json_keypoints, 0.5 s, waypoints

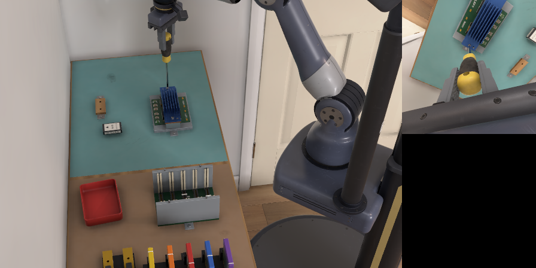R 615 15 220, 0 1 -100, 5 100 1, 31. Base. Camera -256 1214 1245, 38 -61 -69, -85 -53 0
{"arm": {"points": [614.9, 13.9, 339.8, 614.1, -10.8, 219.6, 616.5, 40.0, 219.9]}, "base": [0.0, 0.0, 0.000]}

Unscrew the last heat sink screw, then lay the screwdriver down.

{"arm": {"points": [616.1, 16.7, 339.8, 606.8, 14.2, 219.8, 625.6, 21.1, 219.9]}}
